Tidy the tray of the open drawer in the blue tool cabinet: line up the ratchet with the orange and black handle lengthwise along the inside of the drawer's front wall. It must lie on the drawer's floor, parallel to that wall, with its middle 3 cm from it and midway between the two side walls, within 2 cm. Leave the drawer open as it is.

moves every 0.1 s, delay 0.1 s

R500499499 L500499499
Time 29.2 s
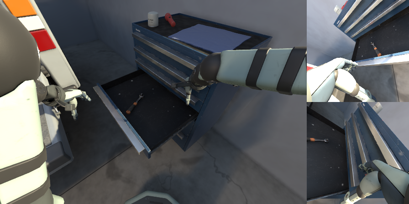C547 R539597348500600500512500599081t513490603i518589604m503590605r489590602e570520271 L429598330501600500487500401081t513510603i518411604m503411605r489410602e464512271

L504501506500498500500t500497501i500503501m500504500r500504500
L511504516500494499500t500493501i500507501m500507500r500507500
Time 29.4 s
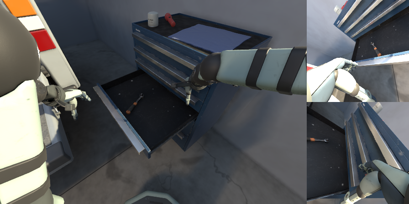C547 R539597348500600500512500599081t513490603i518589604m503590605r489590602e570520271 L429597330501600500487500401081t513510603i518411604m503411605r489410602e464512271

L518509527500490499500t500490501i500510501m500510500r500510500
L523512536501487498500t500489500i500511500m500511500r500511500e515511512
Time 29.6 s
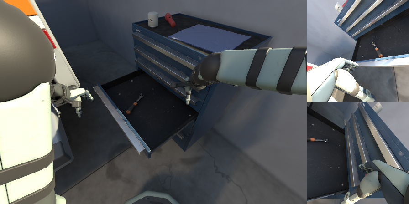C547 R539597349501600500512500599081t513490603i518589604m503590605r489590602e570520271 L432599334502600500492500400077t513506604i518416606m503415605r490415602e466513273

R501500499 L525516540501486498500t500489500i500510500m500511500r500511500e506508510
L525518541501486498500t500489500i500511500m500512500r500511500e498507512
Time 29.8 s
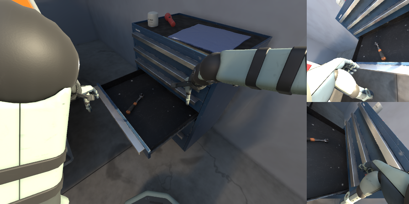C548 R539597349500600500512500599081t513490603i518589604m503590605r489590602e570520271 L437602342503600500502500400064t513499605i518423605m503422605r490422602e470516275

L525521540501486498500t500494500i500503500m500502500r500506500e495509516
L525521539501487498500t501480498i500511499m500506499r500506500e492511520
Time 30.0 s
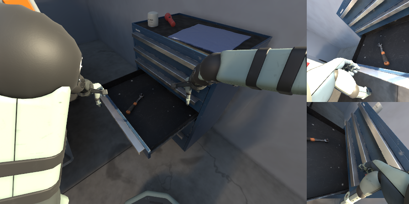C547 R539597348501600500512500599081t513490603i518589604m503590605r489590602e570520271 L442606351504600500512499401051t513493605i518429606m503429605r490428602e470517277

L524523539501487498500t500498500i500501500m500502500r500501500e491515524
L523524538501486499500t500497500i500502500m500502500r500502500e492520527
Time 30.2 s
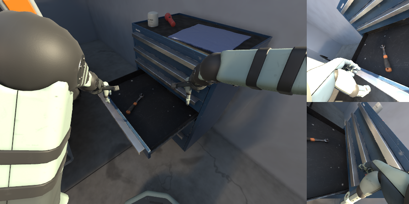C548 R539597348500600500512500599081t513490603i518589604m503590605r489590602e570520270 L447610359505600501521499402041t513485604i518433605m503430605r490431602e468519281

L523526537502486499500t499506500m500502500r500501500e501527529
L523527536502486498500
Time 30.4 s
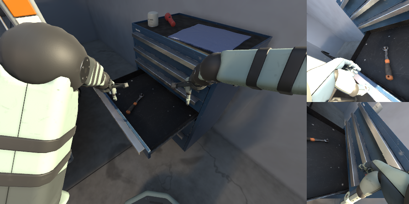C548 R539597348501600500512500599081t513490603i518589604m503590605r489590602e570520270 L452616367506600501531499405042t513486604i518433605m503431605r490431602e466522286

L523529535501486498500t500502500
L523530535501485498500
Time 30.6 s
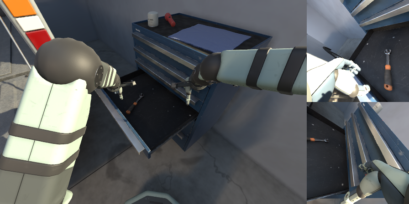C548 R539597348500600500512500599081t513490603i518589604m503590605r489590602e570520270 L457622375508600503541500409043t512488604i518433605m503432605r490432602e468529292

L522531533502484499500
L520531531502484499500
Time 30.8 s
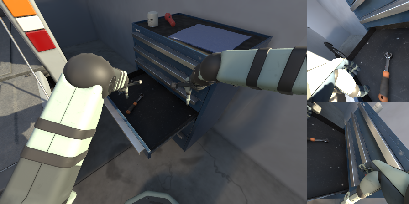C548 R539597348500600500512500599081t513490603i518589604m503590605r489590602e570520270 L461628383508600504551499414043t513488604i518433605m503433605r490432602e470537298

L516527524502485498500
L511521516502488498500
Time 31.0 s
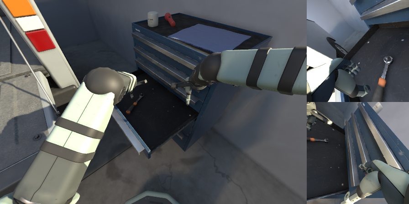C548 R539597348500600500512500599081t513490603i518589604m503590605r489590602e570520270 L465634389508599506561500421043t513488604i518433605m503433605r490432602e473548302

L506512508502492499500
L503504502
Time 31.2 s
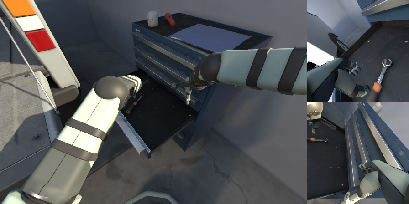C548 R539597348500600500512500599081t513490603i518589604m503590605r489590602e570520270 L467639392509599507567499426043t513488604i518433605m503433605r490432602e474556305

hold
hold
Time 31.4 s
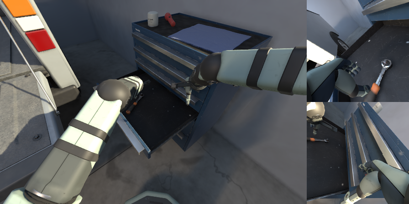C548 R539597348500600500512500599081t513490603i518589604m503590605r489590602e570520270 L467639392509599508568500427043t513488604i518433605m503433605r490432602e474558305

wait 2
L499499499
L498498499
hold
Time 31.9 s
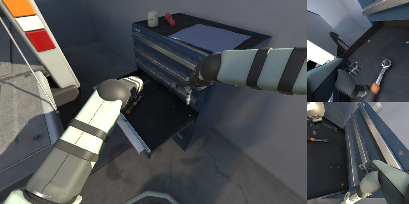C548 R539597348500600500512500599081t513490603i518589604m503590605r489590602e570520270 L467639392509599508568500427043t513488604i518433605m503433605r490432602e474558305

hold
L501500499
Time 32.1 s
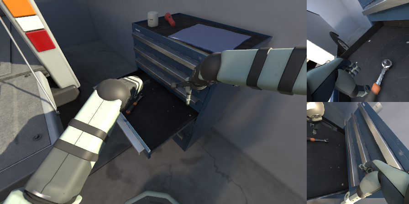C548 R539597348500600500512500599081t513490603i518589604m503590605r489590602e570520270 L467639392509599508568500427043t513488604i518433605m503433605r490432602e474558306

L506505503
L511512507
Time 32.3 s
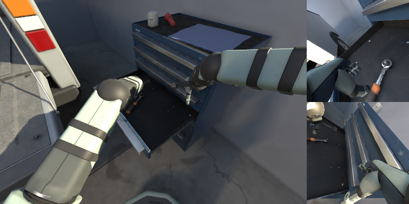C548 R539597348500600500512500599081t513490603i518589604m503590605r489590602e570520270 L467639393509599508568500427043t513488604i518433605m503433605r490432602e474558306

L514519510
L514521511
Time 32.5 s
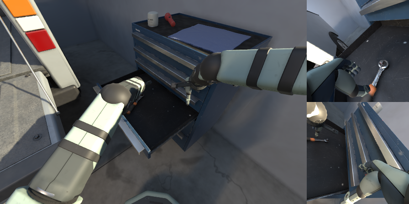C548 R539597348500600500512500599081t513490603i518589604m503590605r489590602e570520270 L470642395509599508568500427043t513488604i518433605m503433605r490432602e475562306

L511523509
L508524505
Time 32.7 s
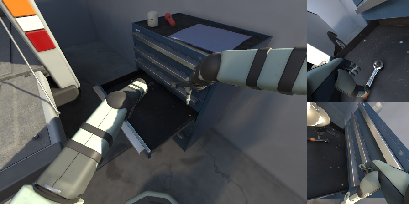C548 R539597348500600500512500599081t513490603i518589604m503590605r489590602e570520270 L473647397509599508568500427043t513488604i518433605m503433605r490432602e475570307

L505522501
L502520500
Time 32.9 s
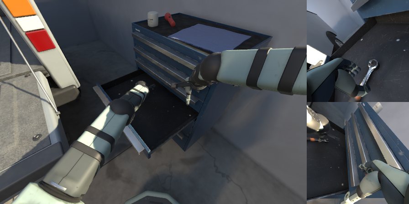C548 R539597348500600500512500599081t513490603i518589604m503590605r489590602e570520270 L474652398508599508568500427043t513488604i518433605m503433605r490432602e475578308

L500515499500501499500
L499511498
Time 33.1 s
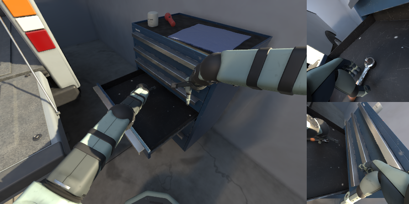C548 R539597348500600500512500599081t513490603i518589604m503590605r489590602e570520270 L474656399508599508568500427043t513488604i518433605m503433605r490432602e474584308

L500504498
L500502497500500500500
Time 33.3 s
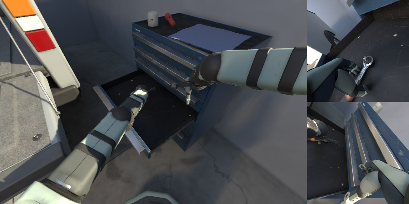C548 R539597348500600500512500599081t513490603i518589604m503590605r489590602e570520270 L474658399509599508568500426043t513488604i518433605m503434604r490432602e473587308

Lm500499501
hold
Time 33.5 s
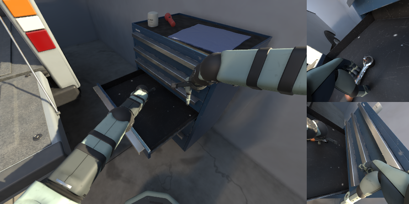C548 R539597348500600500512500599081t513490603i518589604m503590605r489590602e570520270 L474658399509599509568500427043t513488604i518433605m503433604r490432602e473588308

Lm500499502
L500499497
L500497497
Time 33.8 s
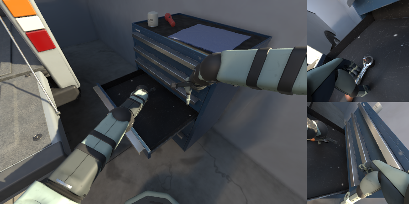C547 R539597348500600500512500599081t513490603i518589604m503590605r489590602e570520270 L474658399509599509568500427043t513488604i518433605m503434605r490432602e473588308

L500497497
Lm500499500
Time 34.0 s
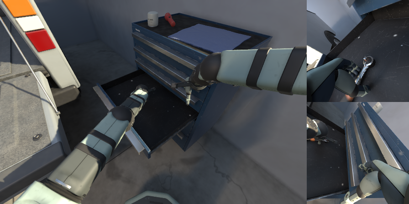C548 R539597348500600500512500599081t513490603i518589604m503590605r489590602e570520270 L474657399509599508568500427043t513488604i518433605m503433606r490432602e473587308

L500498498m500499500
hold
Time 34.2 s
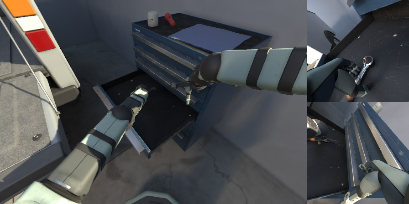C548 R539597348500600500512500599081t513490603i518589604m503590605r489590602e570520270 L475657399509599508568500426043t513488604i518433605m503432606r490432602e474586308

Lm500500499
Lm500501499
hold
L499498498
L499498497
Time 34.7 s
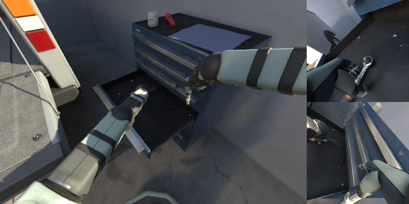C548 R539597348500600500512500599081t513490603i518589604m503590605r489590602e570520270 L475657399509599508568500426043t513488604i518433605m503433605r490432602e474586308

L499498497
hold
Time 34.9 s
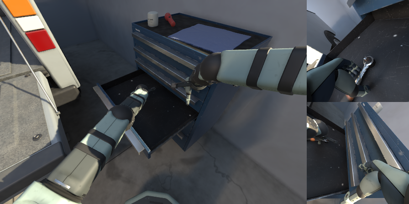C548 R539597348500600500512500599081t513490603i518589604m503590605r489590602e570520270 L475657399509599508568500426043t513488604i518433605m503433605r490432602e474586308

hold
Lt501488500i500511500m500511500r500512500
Lt502478500m499509503r498509502
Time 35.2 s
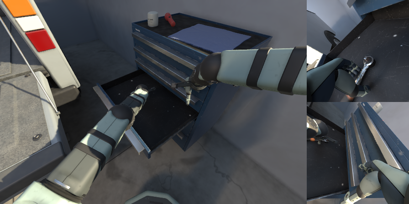C548 R539597348500600500512500599081t513490603i518589604m503590605r489590602e570520270 L475657399509599508568500426043t513488604i518433605m503433605r490432602e474585308

Lt502478499i500511500m499509502r498509502
Lt502484499i500511500m500510500r500510500
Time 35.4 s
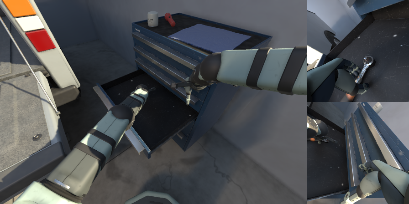C548 R539597348500600500512500599081t513490603i518589604m503590605r489590602e570520270 L475657399509599508568500426027t513480605i518440606m503440606r489440603e474585308

Lm501511498r501512499
Lt501492498i500512498r502511498
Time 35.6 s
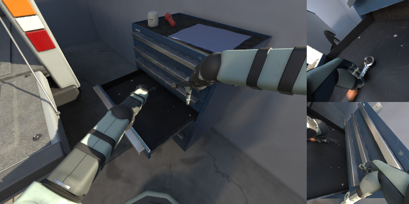C548 R539597348500600500512500599081t513490603i518589604m503590605r489590602e570520270 L474657399509599508568500427013t515468604i518442606m503444607r488443604e474585308

Lt500488496i500513497m501509497r501506499
Lt500483494m500511496
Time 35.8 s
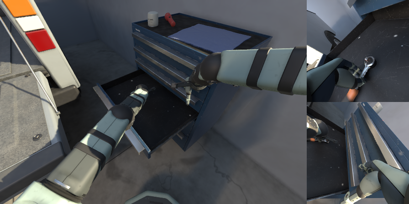C548 R539597348500600500512500599081t513490603i518589604m503590605r489590602e570520270 L474657399509599508568500427011t515469605i518444607m503448607r489451603e474585308

Lt499480492r500503499
Lt498478491r500504498
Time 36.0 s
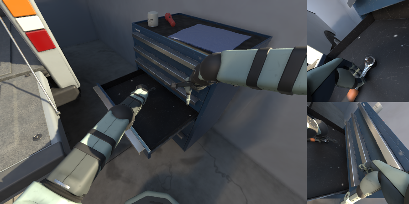C548 R539597348500600500512500599081t513490603i518589604m503590605r489590602e570520270 L474657399509599508568500427010t515469605i519445607m504449607r490453603e474585308

Lt498477490r500505498
hold
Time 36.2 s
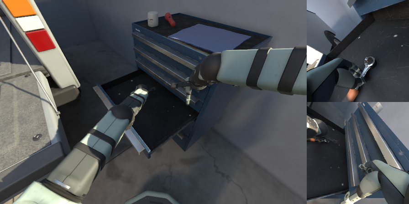C548 R539597348500600500512500599081t513490603i518589604m503590605r489590602e570520270 L474657399509599508568500427009t515469605i519444607m503449607r489453602e474585308

L500498498
L499490498500501500500
L498482497500503500500
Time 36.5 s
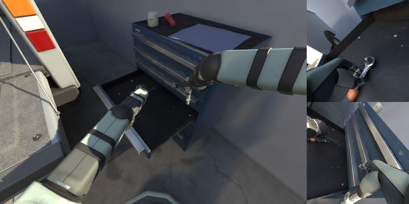C548 R539597348500600500512500599081t513490603i518589604m503590605r489590602e570520270 L474657399509599508568500426009t515469605i519444607m502449607r489453602e474585308

L498477498500509499500
L498478497499515499500
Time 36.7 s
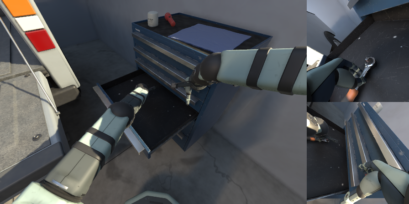C548 R539597348500600500512500599081t513490603i518589604m503590605r489590602e570520270 L474654398509599508566500425009t515469605i519444607m502449607r489454602e474580308

L496481496499518498500
L497484496498519498500
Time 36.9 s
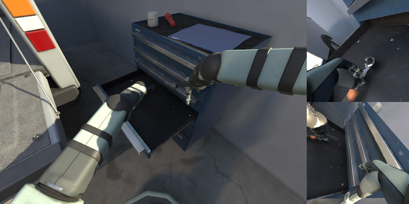C548 R539597348500600500512500599081t513490603i518589604m503590605r489590602e570520270 L474650398511599506558499419009t515469605i519444607m502449607r489454602e473572308

L497486495498519498500
L498486494498519498500
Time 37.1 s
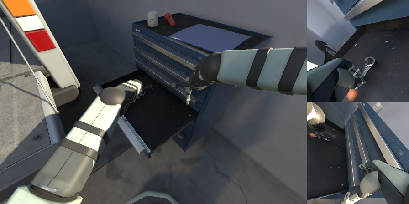C548 R539597348500600500512500599081t513490603i518589604m503590605r489590602e570520270 L474647397513599503547497412009t515469605i519444607m502449607r489454602e471566308

L497487494498519498500
L497488494498519499500
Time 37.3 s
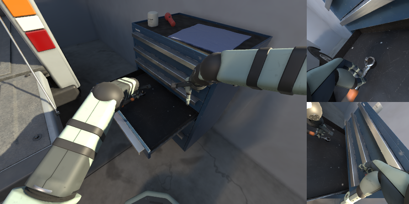C548 R539597348500600500512500599081t513490603i518589604m503590605r489590602e570520270 L474645396515599500534495406009t515469605i519444607m502449607r489454602e468561308

L497490493498519499500
L497491492498519499500
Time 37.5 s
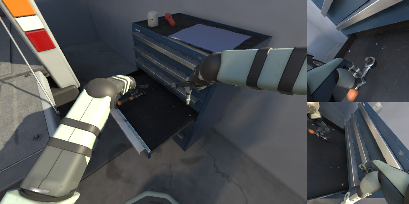C548 R539597348500600500512500599081t513490603i518589604m503590605r489590602e570520270 L473642395515599496520493402009t515469605i519444607m502449607r489454602e465559309

L497493491497519499500
L497493491497519499500
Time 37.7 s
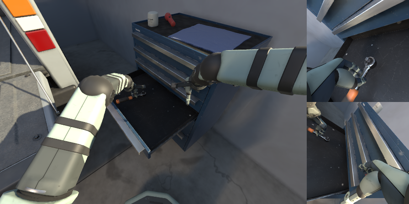C548 R539597348500600500512500599081t513490603i518589604m503590605r489590602e570520270 L473641393515599493507492401009t515469605i519444607m502449607r489454602e462557309

L497493491497518499500
L497494490498518499500
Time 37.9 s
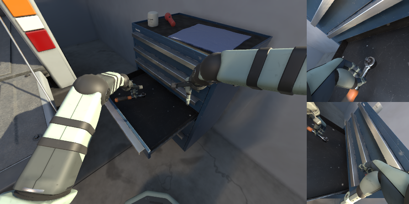C548 R539597348500600500512500599081t513490603i518589604m503590605r489590602e570520270 L472640391515598489493489401009t515469605i519444607m502449607r489454602e459557309

L498496490498519500500
L498497490497519500500
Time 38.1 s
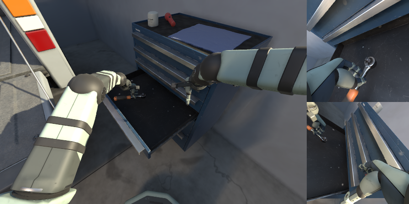C548 R539597348500600500512500599081t513490603i518589604m503590605r489590602e570520270 L472639389513598485480488403009t515469605i519444607m502449607r489454602e456557310

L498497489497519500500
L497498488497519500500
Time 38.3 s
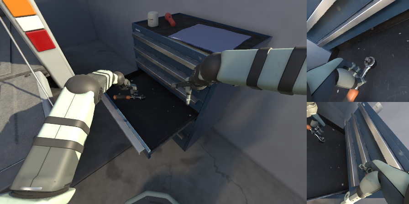C548 R539597348500600500512500599081t513490603i518589604m503590605r489590602e570520270 L471638388511598482466486407009t515469605i519444607m502449607r489454602e453558310

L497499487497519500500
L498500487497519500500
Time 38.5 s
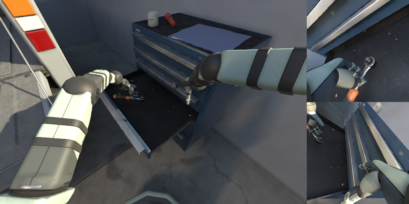C548 R539597348500600500512500599081t513490603i518589604m503590605r489590602e570520270 L470638385508597478454484413009t515469605i519444607m502449607r489454602e451560311

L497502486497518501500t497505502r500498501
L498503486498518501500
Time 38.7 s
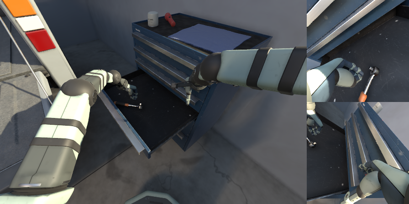C548 R539597348500600500512500599081t513490603i518589604m503590605r489590602e570520270 L470638383505597476442483420000t513455600i518450606m503456604r489457601e448562312

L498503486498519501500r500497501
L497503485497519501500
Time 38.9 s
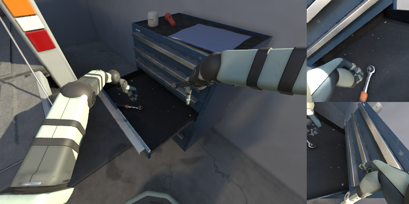C548 R539597348501600500512500599081t513490603i518589604m503590605r489590602e570520270 L469639380500597474433481429000t512459602i518452605m503457604r489455602e446565312

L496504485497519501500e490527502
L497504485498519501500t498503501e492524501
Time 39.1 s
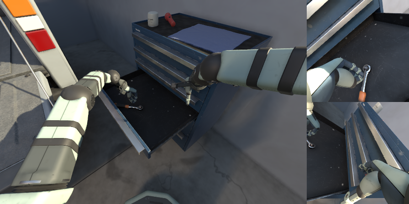C548 R539597348500600500512500599081t513490603i518589604m503590605r489590602e570520270 L468640378496596472423479439000t512460602i518453605m503458603r489454602e444569312

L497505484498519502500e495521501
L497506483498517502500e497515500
